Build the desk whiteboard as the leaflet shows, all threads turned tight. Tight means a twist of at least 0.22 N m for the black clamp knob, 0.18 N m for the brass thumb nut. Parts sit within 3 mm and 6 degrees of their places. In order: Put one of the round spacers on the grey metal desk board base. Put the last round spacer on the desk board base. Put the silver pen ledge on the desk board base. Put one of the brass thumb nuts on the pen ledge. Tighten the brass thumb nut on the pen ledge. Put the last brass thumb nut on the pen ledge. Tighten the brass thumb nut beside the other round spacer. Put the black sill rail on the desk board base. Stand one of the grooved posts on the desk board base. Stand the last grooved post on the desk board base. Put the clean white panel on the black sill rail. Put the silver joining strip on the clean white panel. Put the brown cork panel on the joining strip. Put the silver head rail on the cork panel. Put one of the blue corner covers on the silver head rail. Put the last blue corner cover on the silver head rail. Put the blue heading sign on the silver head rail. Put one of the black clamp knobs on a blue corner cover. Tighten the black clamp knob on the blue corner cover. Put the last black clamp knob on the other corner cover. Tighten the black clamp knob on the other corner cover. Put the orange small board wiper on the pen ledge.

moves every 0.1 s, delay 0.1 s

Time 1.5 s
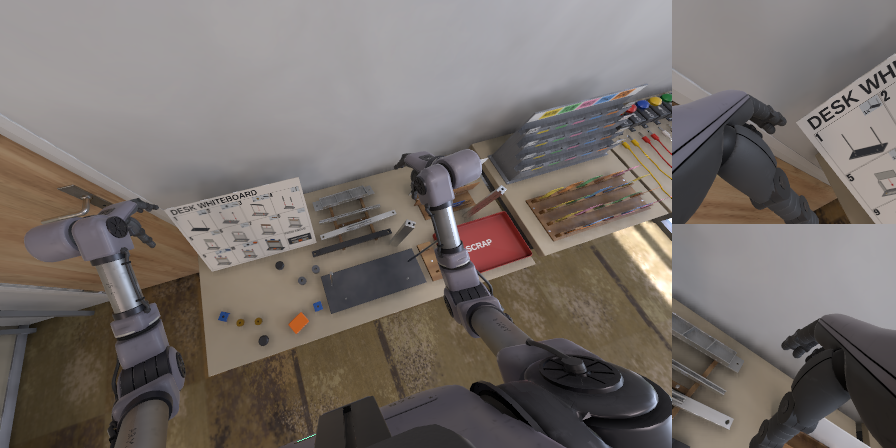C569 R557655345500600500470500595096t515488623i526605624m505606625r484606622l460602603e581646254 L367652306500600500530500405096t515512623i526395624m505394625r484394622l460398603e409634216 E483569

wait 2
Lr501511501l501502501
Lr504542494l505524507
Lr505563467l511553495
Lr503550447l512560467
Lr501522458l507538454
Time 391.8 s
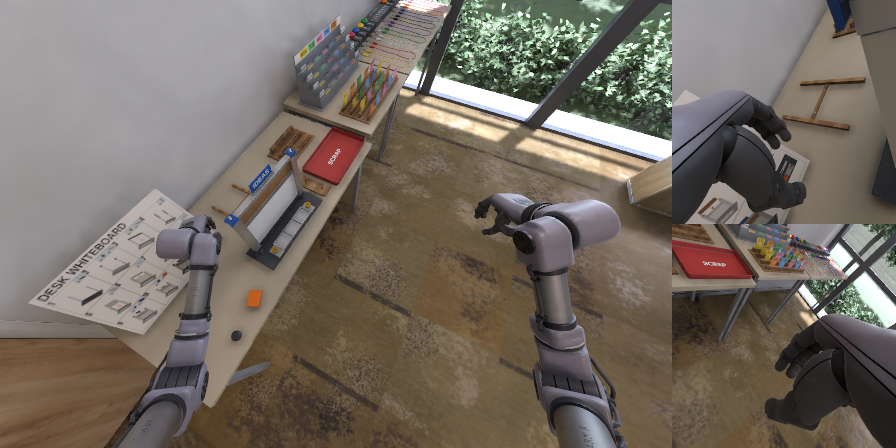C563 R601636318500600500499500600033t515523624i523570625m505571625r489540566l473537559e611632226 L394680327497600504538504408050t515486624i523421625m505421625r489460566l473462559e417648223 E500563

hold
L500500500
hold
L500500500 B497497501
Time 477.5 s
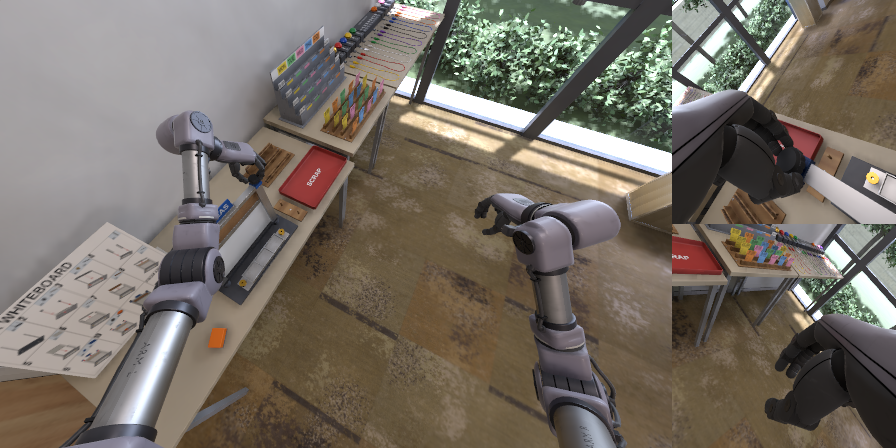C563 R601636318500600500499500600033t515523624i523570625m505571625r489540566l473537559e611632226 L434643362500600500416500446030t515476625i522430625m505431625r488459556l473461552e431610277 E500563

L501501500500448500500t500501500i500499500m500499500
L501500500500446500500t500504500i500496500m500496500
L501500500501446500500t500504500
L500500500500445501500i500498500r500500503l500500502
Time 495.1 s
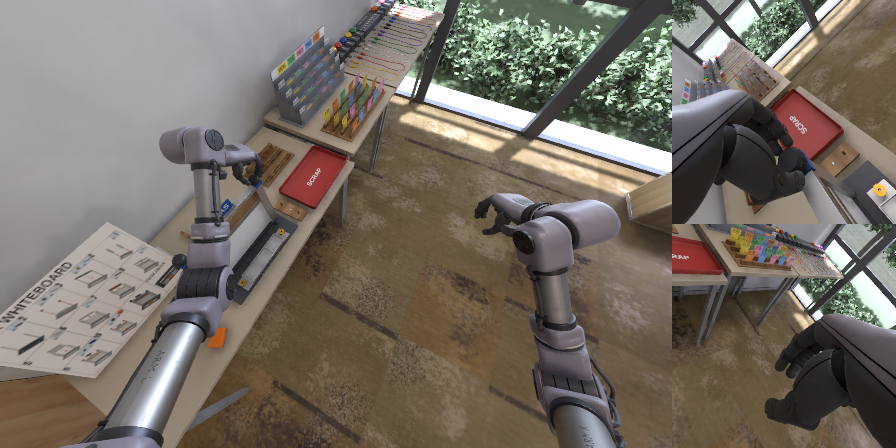C563 R601636318500600500499500600033t515523624i523570625m505571625r489540566l473537559e611632226 L434643362500600499445499416030t518475624i523429625m505431624r488459557l473461553e434621271 E500563

L500500500500451500500t501504500m500496500
L500499500500450500500t499503500r500500502l500501502
L500499500501454501500t497501500m500499501r500501505l500501504
L500499500501471501500r500501506l500501505
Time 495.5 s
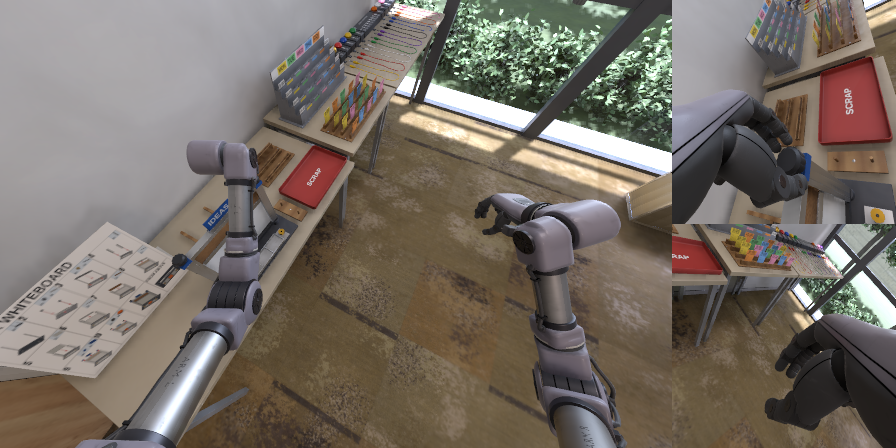C563 R601636318500600500499500600033t515523624i523570625m505571625r489540566l473537559e611632226 L435643362501600499515499401038t518480624i523426625m505427624r488459558l473462554e447628266 E500563

L500499500501489501500t498500500r500501506l500500504
Lt499500500l500500503
hold
Lt499499500i500502500m500502500r500500501
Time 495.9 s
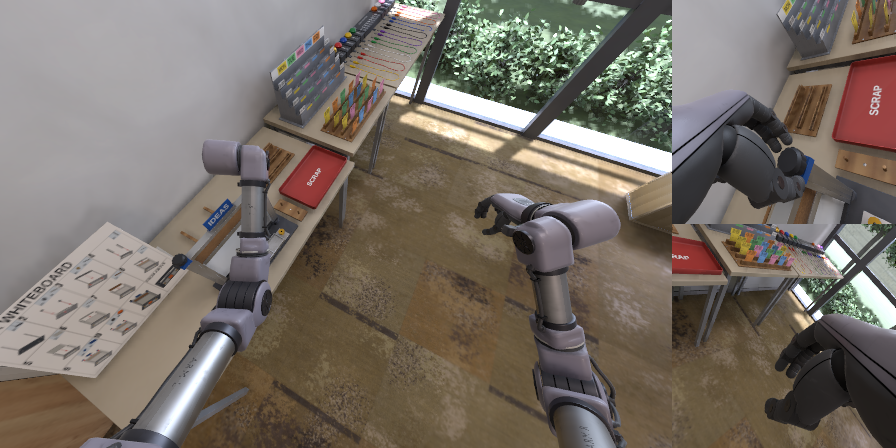C563 R601636318500600500499500600033t515523624i523570625m505571625r489540566l473537559e611632226 L434643362500600500531500405039t516480624i523426625m505426625r489460565l473463559e452628266 E500563

Lt499496500i500505500m500505500
L500500500500502500500t499492500i499508500m500508500
L501500500500512500500t500490500i499507500m500507500
L500500500500523500500t500497500i500503500m500502500
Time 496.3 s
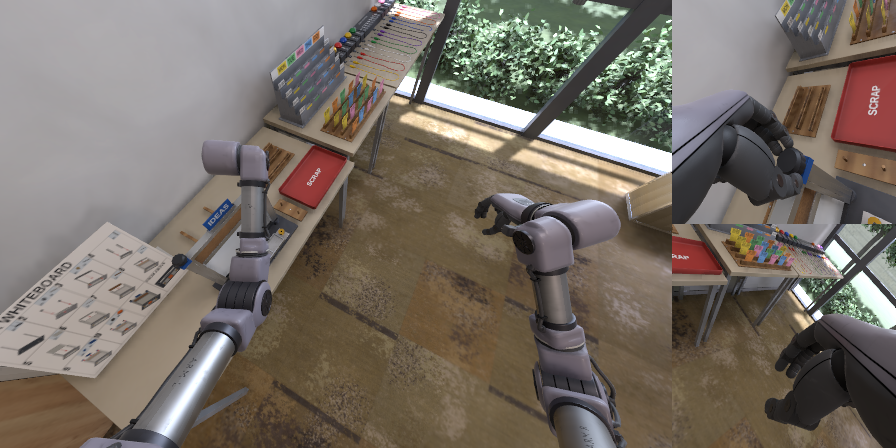C563 R601636318500600500499500600033t515523624i523570625m505571625r489540566l473537559e611632226 L435643362500600500528500404029t515476624i522431626m505432626r489460566l473463559e452628266 E500563

L499501499500535500500t502485496i499508498m500507497r500499499l500500499
L500501499500544500500t503470488i499516494m500514493r500500497l500500497
L500500500500547500500t504460481i498523491m500520490
L501500500500548499500t501460481i498524491r500500497l500500497
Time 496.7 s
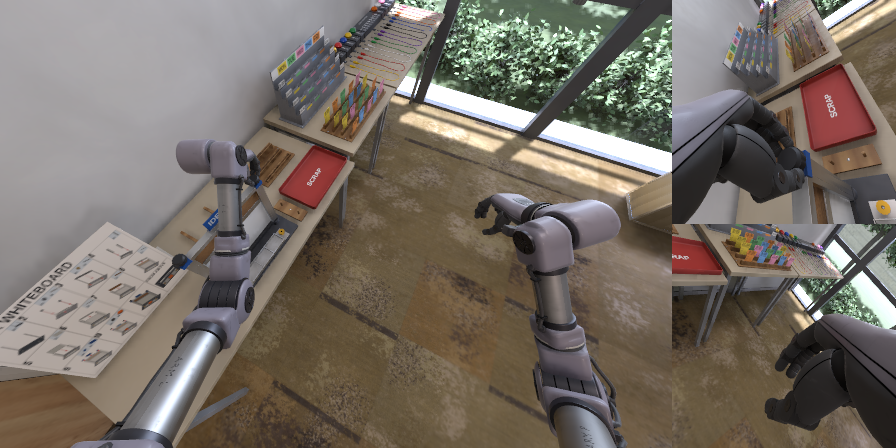C563 R600636318500600500499500600033t515523624i523570625m505571625r489540566l473537559e611632226 L434643362499600500464499407024t522471623i522431625m505434625r489460563l473462557e439626268 E500563

L502500500500548499500t496462482i498525491r500500497l500500498
L502501499500547499500t494463482l500500498
L500504498500538499500t498463481i498520493m500520491r500500497l500500498
L500504498500527499500t498464482i498519493l500499498
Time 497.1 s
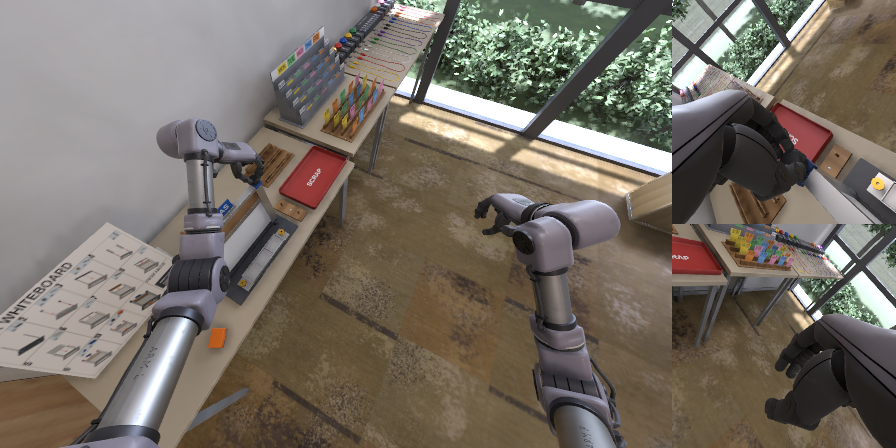C563 R600636318500600500499500600033t515523624i523570625m505571625r489540566l473537559e611632226 L435642362500600500418500442017t523468623i522437624m505436624r489460561l473462555e432616274 E500563

L501504497499515500500t496466484i499518494m500518492r500499497l500499498
L501504496499506500500t494470486i499516494m500516492l500499498
Lt492474489i499514495m500513493r500499498
Lt492478491i499512496m500511494r500499499l500499499
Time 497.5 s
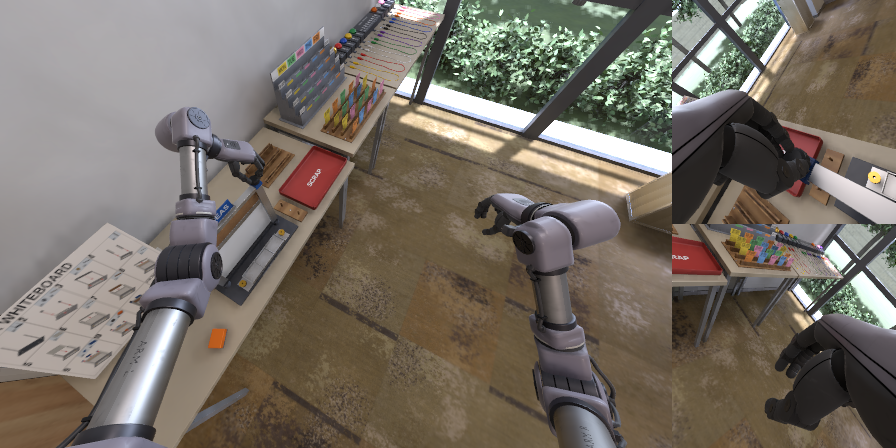C563 R600636318500600500499500600033t515523624i523570625m505571625r489540566l473537559e611632226 L434642362501600501409501458015t527467623i522437625m505437625r488459557l473461552e431608278 E500563

Lt494481493i499511497m500511495r500499499
L502505495499500501500t493487496i500506498m500506497r500500502l500500501
L502506495499498501500t492501500i500497500m500497499r500501505l500501505
L502506495498496500500t491512502i501490501m500491500r500502508l500502507
L502506496499496500500t492514502i501489501m500490500r500502507l500501506
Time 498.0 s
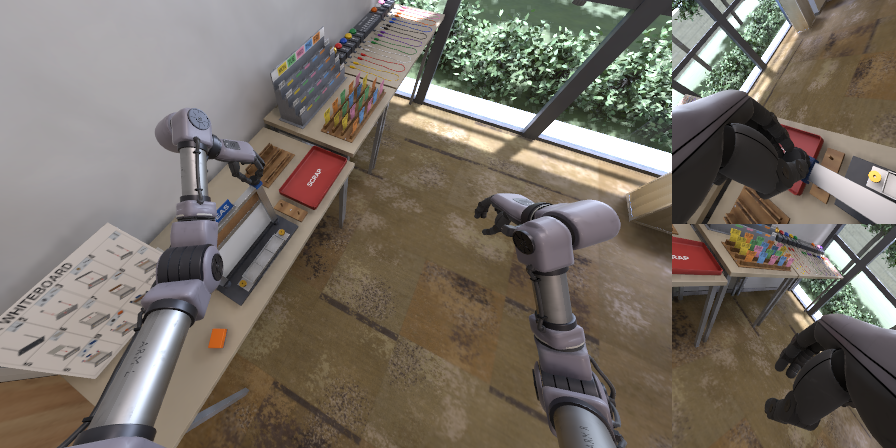C563 R600636318500600500499500600033t515523624i523570625m505571625r489540566l473537559e611632226 L434642362500600501410500456017t525467623i522436625m505435625r488459559l473461553e431609278 E500563

Lt491514501i501488501r500500505
Lt494507500i500496500m500497500
Lt498501500i500500499l500500501
Li500502500
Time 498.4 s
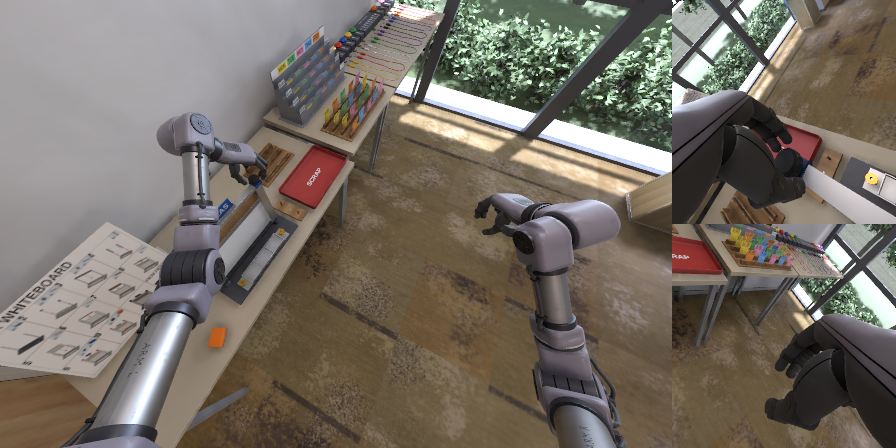C563 R601636318500600500499500600033t515523624i523570625m505571625r489540566l473537559e611632226 L435643361500600500412500453042t514482624i523424625m505426625r489460566l473462559e431611277 E500563

L500500500500496500500t501496500m500502500
L500500501500477500500t501496500i500500501m500501500
L500500501499458500500t501490498i500503499m500504499r500500498l500500499
L501501499500449500500t500498500i500501500m500501500r500500499l500500499
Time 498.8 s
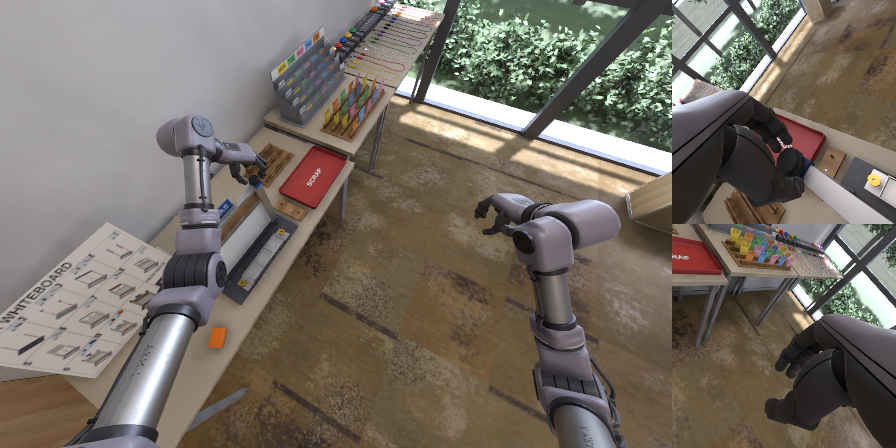C563 R600636318500600500499500600033t515523624i523570625m505571625r489540566l473537559e611632226 L435643362500600500420500440038t515479624i523426626m505427625r489460566l473462560e432615274 E500563

L500500500501451500500t500502500i500501500l500501500
L500499501501470500500t500504501r500500501l500500501
hold
Lt500501500
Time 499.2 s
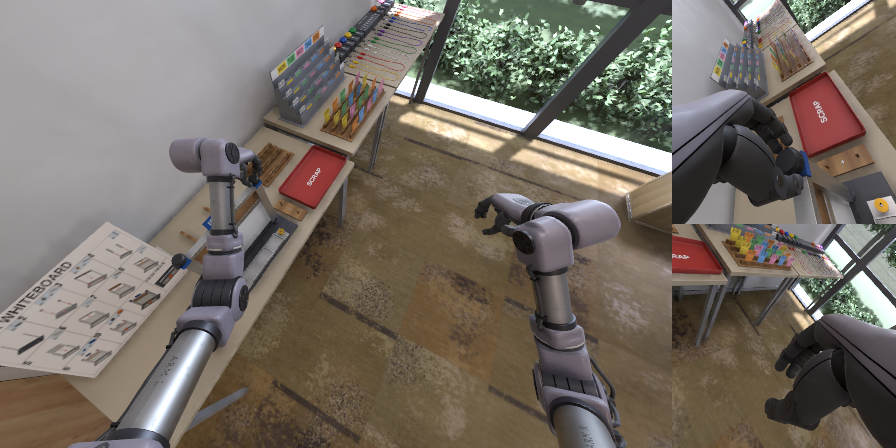C563 R601636318500600500499500600033t515523624i523570625m505571625r489540566l473537559e611632226 L435643362501600500472501404035t515478624i523427625m505428625r489460565l473463559e440627267 E500563

Lt500498500i500502500m500501500
Lt500494500i499505500m500505500
Lt500491500i499508500m500508500
Lt500495500i500505500m500505500
